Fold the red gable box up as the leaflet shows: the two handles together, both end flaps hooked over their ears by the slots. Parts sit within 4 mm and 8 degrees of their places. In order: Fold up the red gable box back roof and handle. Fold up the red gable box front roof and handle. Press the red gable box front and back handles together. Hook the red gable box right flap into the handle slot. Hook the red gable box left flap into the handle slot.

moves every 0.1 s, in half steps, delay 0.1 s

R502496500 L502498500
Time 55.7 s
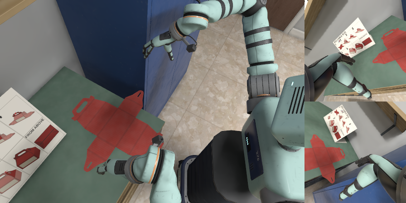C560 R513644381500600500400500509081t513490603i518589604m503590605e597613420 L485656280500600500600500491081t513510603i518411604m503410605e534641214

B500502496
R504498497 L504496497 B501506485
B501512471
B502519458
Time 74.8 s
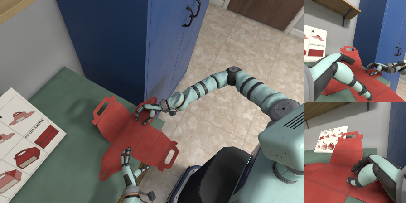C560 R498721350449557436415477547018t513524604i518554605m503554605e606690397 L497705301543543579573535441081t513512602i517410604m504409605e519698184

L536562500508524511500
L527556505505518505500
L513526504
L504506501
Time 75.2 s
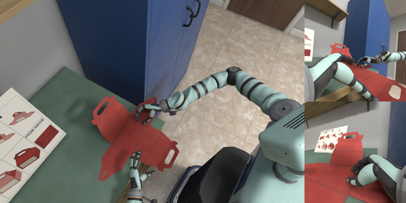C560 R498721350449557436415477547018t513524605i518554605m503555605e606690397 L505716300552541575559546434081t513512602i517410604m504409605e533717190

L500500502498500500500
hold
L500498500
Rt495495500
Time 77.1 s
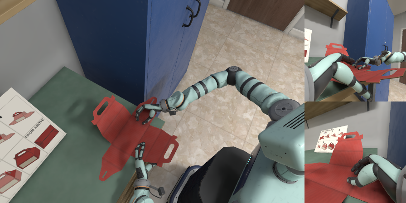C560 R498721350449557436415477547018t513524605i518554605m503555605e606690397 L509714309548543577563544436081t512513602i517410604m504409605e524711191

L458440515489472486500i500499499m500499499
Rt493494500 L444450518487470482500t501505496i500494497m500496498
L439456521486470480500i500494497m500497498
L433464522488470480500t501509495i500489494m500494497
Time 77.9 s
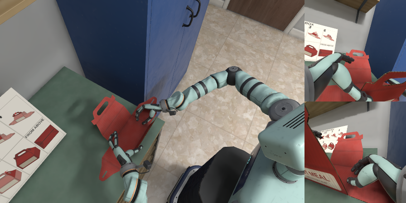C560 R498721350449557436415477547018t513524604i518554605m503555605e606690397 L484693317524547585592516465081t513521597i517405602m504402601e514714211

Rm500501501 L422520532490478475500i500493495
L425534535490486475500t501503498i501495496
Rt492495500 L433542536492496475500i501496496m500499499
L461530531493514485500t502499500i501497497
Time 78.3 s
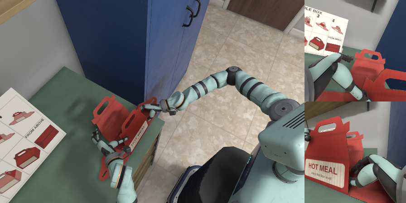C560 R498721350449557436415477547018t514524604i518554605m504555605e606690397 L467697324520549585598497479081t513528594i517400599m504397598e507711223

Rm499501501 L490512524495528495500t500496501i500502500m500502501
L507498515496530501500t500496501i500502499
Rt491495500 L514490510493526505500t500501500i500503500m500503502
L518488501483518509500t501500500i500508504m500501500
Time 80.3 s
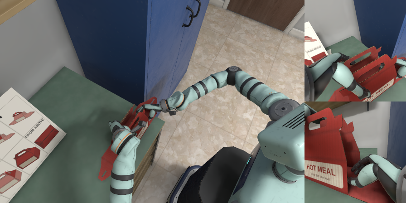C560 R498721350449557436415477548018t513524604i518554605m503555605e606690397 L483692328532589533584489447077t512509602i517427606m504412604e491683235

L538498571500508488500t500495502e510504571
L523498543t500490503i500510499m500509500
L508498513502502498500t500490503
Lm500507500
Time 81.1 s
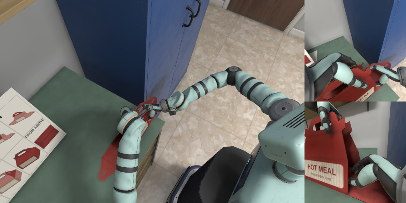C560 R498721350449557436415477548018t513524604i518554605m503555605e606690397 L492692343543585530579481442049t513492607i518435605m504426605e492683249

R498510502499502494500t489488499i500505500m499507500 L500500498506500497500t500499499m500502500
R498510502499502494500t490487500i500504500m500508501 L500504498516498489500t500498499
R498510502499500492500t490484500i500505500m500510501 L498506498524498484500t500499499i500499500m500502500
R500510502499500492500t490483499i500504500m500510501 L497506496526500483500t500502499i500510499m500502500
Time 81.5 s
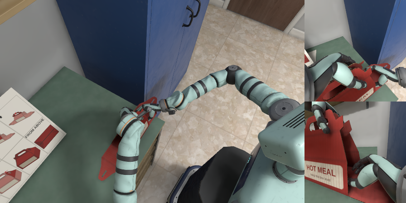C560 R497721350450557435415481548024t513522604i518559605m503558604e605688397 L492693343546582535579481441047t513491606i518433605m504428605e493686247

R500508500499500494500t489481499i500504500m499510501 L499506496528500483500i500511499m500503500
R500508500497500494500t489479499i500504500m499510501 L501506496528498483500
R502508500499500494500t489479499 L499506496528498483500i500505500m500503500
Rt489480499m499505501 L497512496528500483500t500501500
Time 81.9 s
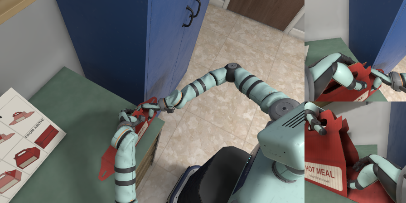C560 R497721350453558433414486549036t513517603i518564605m504567605e603685398 L492693343555567550577483438044t513492605i518442605m504430605e496695241

Rt496494500i500499500m499500500 L493516495524498484500t499498500i500491501m500499501
Rt498504500i500496500m500496500 L493512495516498489500t499501500i500482501m500494501
Rt499510499i500493499m500495499 Li500485500
Rt499511499 Li500490500m500496500
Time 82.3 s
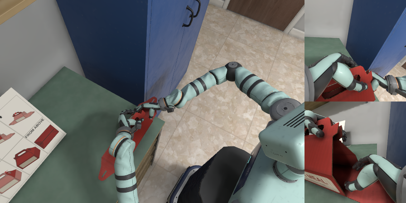C560 R497721351453558433414487549043t514512604i518564605m504570605e603684398 L492694344560555559576485436050t513495605i518436606m504430606e500702239

Rm499494499
R500498498500500500500t499506499i500499500m499493499 L500498498500500500500i500498500
Rm499492499
hold
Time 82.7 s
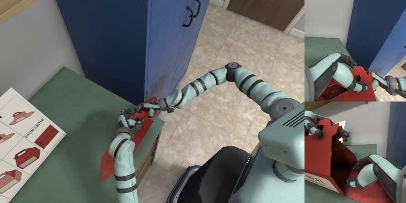C560 R497721351453558434414486549028t514522603i518558604m505568605e603685398 L492694343560555559576485436058t513497604i518426606m504426606e500702238

hold
Lt499498500
Rt499490502i500507501m499500501
R501504494499500496500t499489502m499501501 L501502496504500497500
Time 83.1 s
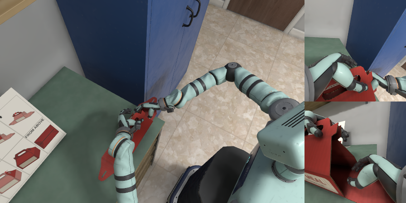C560 R497721351453558434414486549025t514524603i518558605m504564605e603684398 L492694343560554559576485436058t513497604i518426605m504426606e500702238

R500508490i500507500 L501504494506498497500
R500510490t499494500i500506500m498501501 L501504496504498497500
Rt498494500 Lt499498500
Ri500505500
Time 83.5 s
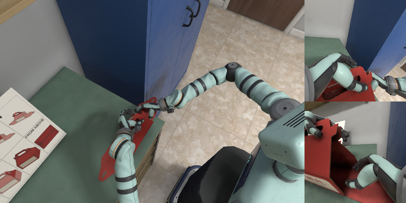C560 R497721350453558434414486549036t515517605i517563605m505567605e603685398 L492694343560553560576486437058t512496604i518426605m504426606e500703238

R499510494499498496500t497494500m498498501 L498502498t500497500
Rt496494500i501504500m497498501
Ri501504500
hold
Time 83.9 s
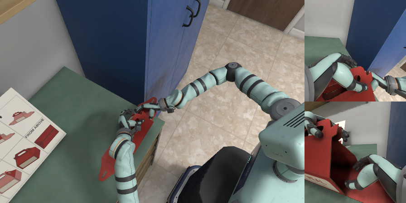C560 R497721350453558434414486549039t515514604i517565605m504567605e603684398 L492695343560553560576485436057t512496604i518426605m504426606e500703238

Rt495495500m497497501
hold
Rt495494500 Lt500499500i500503500m500504500
R499510494t494494500m497497502 Li500504500m500505500
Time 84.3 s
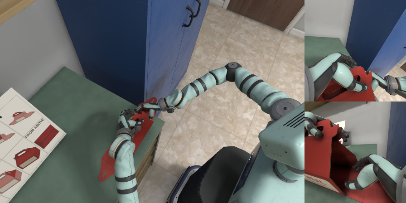C560 R497721350453558434414486549040t514514604i517566605m504567605e603684398 L492695343560553560576485436057t512496604i518426605m504426606e500703238

Rm497496502 Li500504500m500505500
Ri501503501 Lt500499500i500504500m500505500
Li500505500m500505500
Rt494496500 Li500505500m500505500
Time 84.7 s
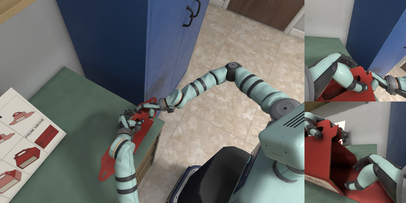C560 R497721350453558434414486549041t514512605i517566605m504566606e603684398 L492695343560553560576485436053t512496604i518430605m504431606e500703238

Rm497497500 Li500505500m500506500
Rm497497500 Li500505500m500506500
Rt493497499 Li500505500m500506500
Ri501502499 Li500506500m500506500
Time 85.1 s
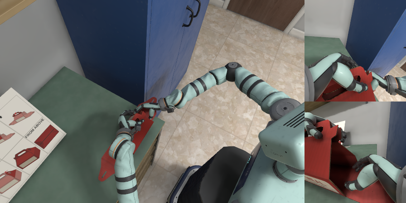C560 R497721350453558434414486549042t513512605i517566606m503566606e603684398 L492695343560553560576485437048t513497604i518435606m504437606e500703238

Li500506500m500506500
Rt493498499 Li500506500m500506500
Rm498496500 Li500506500m500506500
Rt493498500i502503500 Li500506500m500506500
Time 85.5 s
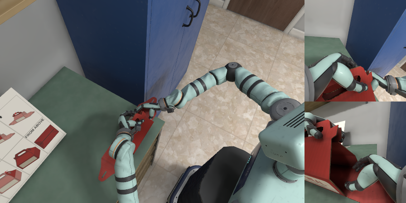C560 R497721350453558434414486549041t513512604i517565605m503566606e603684398 L492695343560553560576485437040t513497604i518443606m504445606e500703238

Li500506499m500506499
Rt493499500 Li500506499m500506499
Rm498495500 Li500505500m500506500
hold
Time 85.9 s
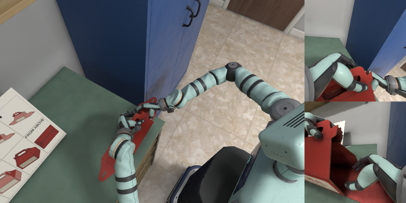C560 R497721350453558433414487549041t513512605i518565605m503566606e603684398 L492695343560553560576485437033t513497604i518450605m504452605e500703238

Li500504500m500504500
Rm498495499 Li500505500
Lt500492500i500503499
Rm498494499 Lt501481499i499508496m500504497
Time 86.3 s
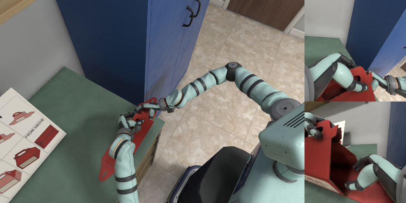C560 R497721350453558433414487549041t513512605i518565605m503566605e603684398 L492695343560553560576485437028t513497604i518455605m504457605e500703238

Rt492499500i501503501 Lt502471496i499513493m500507496
Lt502467493i499514492m500508495
Lt502474493
Rt492499499i500502500m498493499 Lt502475491i499511495m501508497
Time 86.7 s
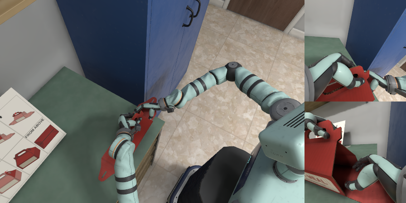C560 R497721350454558433414487549041t513513605i518566606m503567605e603684398 L492695343561553559575485436002t513480604i517467600m504464602e500703238

Lt502475491i498512495m501506499
Ri500501500 Lt502475491i498513494
Rm499492499 Lt502474490i498513492m500502500
hold
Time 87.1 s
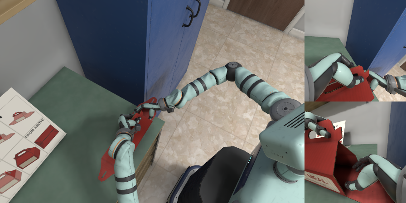C560 R497721350454558433414487549041t513513604i518566606m503567605e603683398 L492694343561553559575485436000t514479604i517468601m504470600e500703238

Ri500501499 Lt502473489
L496502501505498503500
Rt493500499i500501499m499492499 L494502503510498512500
Ri500501500 L490502504516498522500
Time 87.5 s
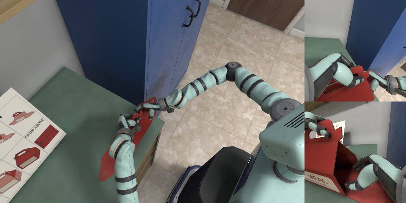C560 R497721350454558433414487549041t513513604i518566605m503567605e603684398 L492694343559554560576488436000t514479604i517468601m504470601e500703238

Rm499491499 L489502504519498527500
Ri500499501 L489504506519498529500m500501499
Ri500499500 L489504506519498527500t500473490
L492502503518498523500
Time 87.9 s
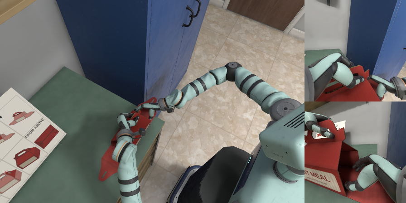C560 R497721350454558433414487549041t513512604i518566605m503566605e602684398 L490694344548558566576511436000t514478603i517468601m504470601e503707237

Rt493502500 Li498513491
Rm500492499 L498500500507500503500
hold
L500502500
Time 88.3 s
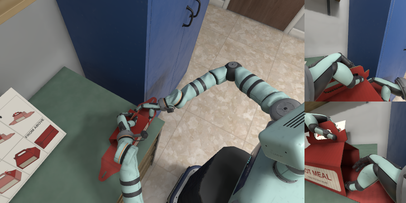C560 R497721350454558433414487549041t513512604i518566605m503565605e602683398 L489694344543558569575521437000t514478603i517468602m504469601e505710237

Rt492501500m499494499
R506502509502500498500t492495500i500506500m499501500
R518488532505502493500t493498500i500502501m499500500
R532484559510502490500t498505500i500494500m500494500
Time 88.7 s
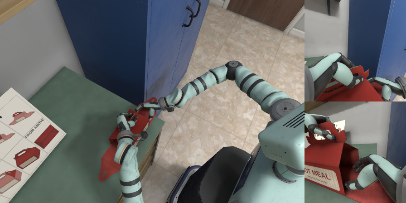C560 R498721351454559433413488548039t513513605i518567605m504563605e603682399 L489694344542558569575521437000t514478603i517467602m504469601e505710237

R544488580512500490500t502506499i500488500m500495500 Lt501475491i497515490m500503498
R550492589512500488500t504506500i500489500m500495500
R552496593514500487500t503506500i500495500m500497500
R550498593514500487500i500498500
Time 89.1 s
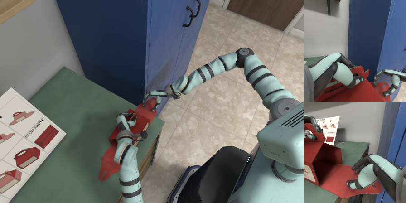C560 R508719370459569440413491548028t512517605i518558606m503558605e610667405 L489694344542558570575521437000t513478604i517468602m504469601e505710236

R548500591514502487500t501500500i500499500m501500500
R536498569510502490500t501504499i500496499m500498500
R517496530t500502500i500499500m500500501
Rm499500500
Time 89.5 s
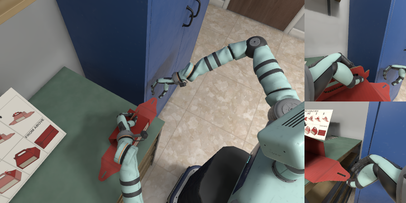C560 R516720386464576446413493548024t513520605i518556605m504557605e616652406 L489694344542558570575521437000t513478604i517468602m504469601e505710236

R500500498502500498500i500502500m500501500
hold
hold
R501516494 L502500500502500498500
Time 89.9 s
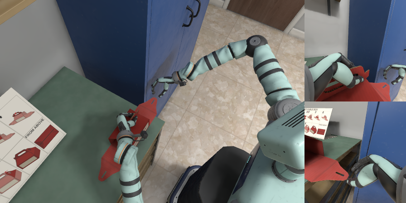C560 R517720387465577446413494549022t513522605i518557605m503557605e615650406 L489694345542558570575521437000t513478604i517468602m504469601e505710236

R502546489 L504500499501500496500
R494550479 L504500499501500494500
R481528461 L504500497
R478498453500502502500e481526495 L504498497501502496500
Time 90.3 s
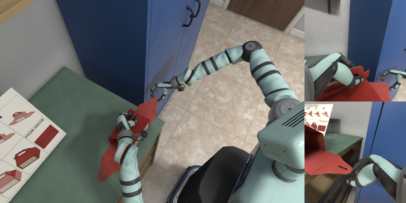C560 R516728384465577446413494548022t513522605i518557605m503557605e615658406 L489694344543558569576519437000t513478604i517468601m504469601e505710236

R480474457e481500495 L504498497499502494500
R484450468e481470495
R490428479e485442494 L504500497
R490418479e486434492 L504500497502500498500i497516489
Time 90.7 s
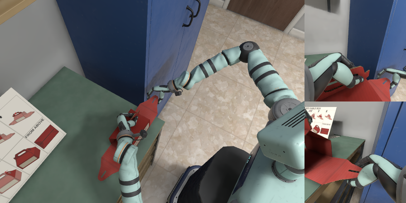C560 R511721376464576447413493549022t513522605i518557605m503557605e611658405 L489694344545558568576516436000t513478604i517468601m504469601e504709236

R487418470
R481424459
R473432450
R470446444
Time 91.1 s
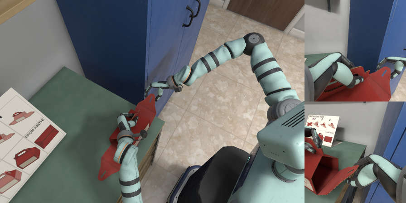C560 R507704369464576447413493549022t513522605i518557605m503557605e609645403 L489694344545558568576516437000t513478604i517468601m504469601e504709236

R472460444
R475474447
R476482453
R484488468500500500500
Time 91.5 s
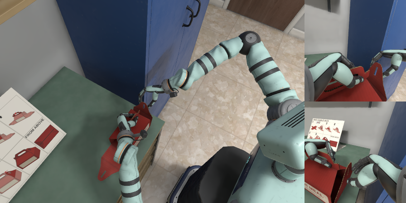C560 R502697359464577447413493549022t513522605i518557605m503557605e601640400 L489694344545558568576516437000t513478604i517468601m504469601e504709236

R496494487
hold
R502498498
hold
R499498496
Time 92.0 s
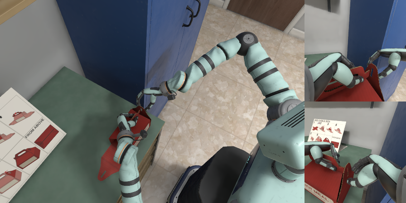C560 R499696355464577447413493549022t513522605i518557605m503557605e598640398 L489694344545558568576516437000t513478604i517468601m504469601e504709236

R499498494 L504498497
R499498494 L506498497
hold
hold
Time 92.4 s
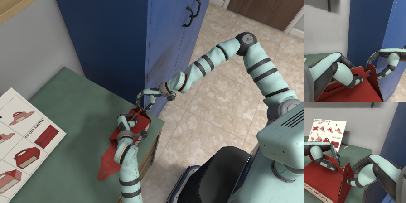C560 R499696354464577447413493549022t513522605i518557605m503557605e598640398 L490694344545558568576516437000t513478604i517468601m504469601e505709236

hold
R499498492
R494496487 L504500499
R493496485e484496491
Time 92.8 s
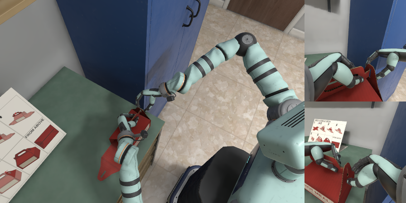C560 R498696353464577447413494549022t513522605i518557605m503557605e597641398 L490694344545558568576516437000t513478604i517468601m504469601e505709236

R493498483 Lt502475491i497516488
R493496483
R493496485
R496496489i500500501
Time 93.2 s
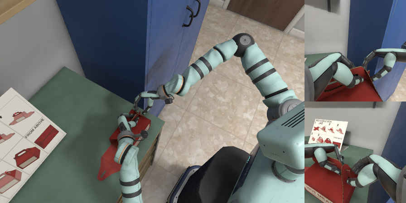C560 R497696350464577447413493549022t513522605i518556605m503557605e594640396 L490694344545558568576515437000t513478604i517469601m504469601e505709236

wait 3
Lt502480494i498512491m500502499
Ri501501500 Lt500493499i499504498m500501500
Lt500501500i500499500m500499500
Lt500501500
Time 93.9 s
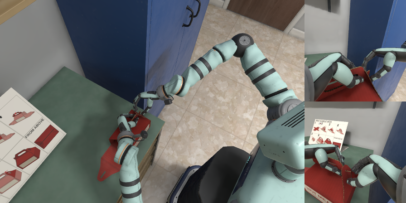C560 R496695350464577447413493549022t513522605i517556606m503557605e594640396 L490694343545558568576516437000t513479604i517468601m504469601e505709236

Ri501502500 Lt500501500i500499501m500498500
Lt500501499i500498501m500497500
Lt501504499i501492501m500491501
Lt501508500i502477501m500480503
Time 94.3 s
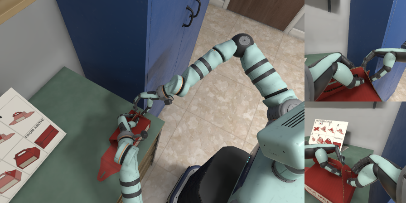C560 R496695350464577447413493549022t513522605i517556605m503557605e594640396 L490694343545558568576516437002t512481604i517466602m504468601e505709236

Ri501501501 Lt501514500i501469501m500473504
Li500475502
Lt499505500i500481502m499486501
Li500495501
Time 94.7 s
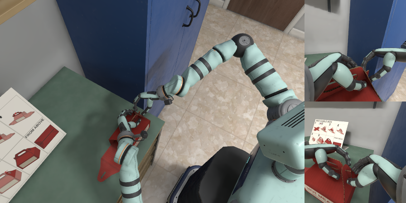C560 R496695350464577447413493549023t513522605i518557606m503557605e594640396 L490694343545558568576516436039t514493604i518440604m504442605e505709236

Lt499497501i500500501
Lt500496501
Lt500495500
hold
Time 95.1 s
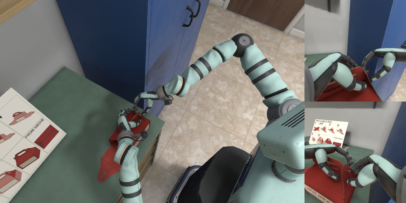C560 R496695350464577447413493549023t513522605i518557606m503557605e594640396 L490694343545558568576516436044t512493604i518435605m503437605e505709236

Ri500500499
Lt500499500
R502498498 L501496496502500498500
R507488505i500499500 L495478472494494491500
R510476512 L487458449485488486500e475466472
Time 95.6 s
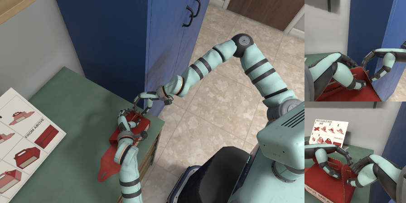C560 R496696349464577447413493549023t513522605i518558605m503557605e594640396 L490694343546557568576515437040t513488604i518436606m503436605e505709235

R511464506498500498500 L483450434482486487500t500499500e469452463
R508458497495502497500 L478454429482488489500t500497500
R499458482493502495500 L469470424484490499500
R489462469491504495500 L460484420486492511500t500497500i500504500m500502500
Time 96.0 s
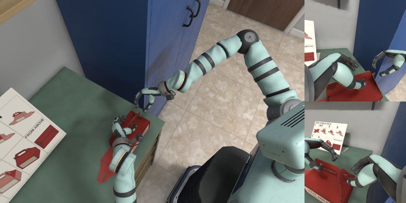C560 R498689351465576446413495550022t513522605i518557605m503557605e596634395 L485686330545561565582500443039t513488604i518436606m503436605e499700227

R483474460491502497500 L455492416487494516500t500495500i500506500m500504500
R480484457494502499500e468494477 L455498416487496516500e510484439
R478492455494502501500e461504476 L456510418489496516500t500496500i500504500m500504501
R476498455494500503500e462514482 L458522422492498514500t500496500m500504501
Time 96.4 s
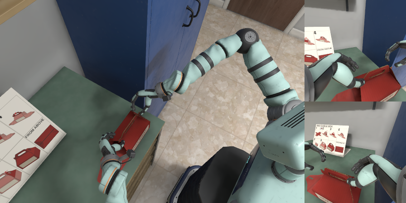C560 R494683343465573442414500551022t513522605i518556605m503557605e591630391 L475684312534572561585504448030t513483604i518441606m503439605e499693212

R476500455495500505500e464520482 L462540429495498507500t500501500m500499500e518506473
R479500459495500505500 L467550439t500494499i500505499m500502499e532524464
R488500476 L481534463t500499500i500501500m500501500
L496508489t500497500i500502500m500502500
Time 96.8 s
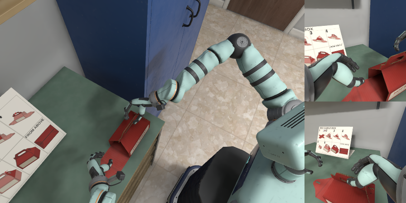C560 R488684333464570439414501552022t513522605i518556605m503557605e584633387 L466693296529576559586507449026t513481604i518444605m503441605e505696201

Lt500492498i500504498m500504499
Lt500499500i500498500m500501500
Lm500499500
Lt500504501i500496501
